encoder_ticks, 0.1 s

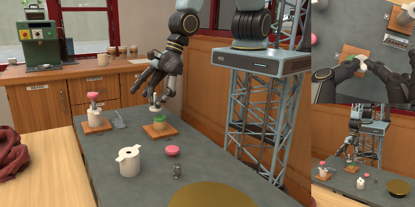R joints -14 24 -8 138 14 -5 78, 600 38 116, 41 -3 -91, 6 -100 7, 4, tips 0 -17 174, 30 103 173, 0 10 177, -30 103 173. Torso joints 552. Camera 1034 708 393, -51 -79 -34, -84 55 -2
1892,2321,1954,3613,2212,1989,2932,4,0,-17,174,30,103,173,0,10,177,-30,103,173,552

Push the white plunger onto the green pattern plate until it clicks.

1861,2322,1948,3615,2223,1987,2930,0,0,14,156,30,99,175,0,-38,142,-30,99,175,552
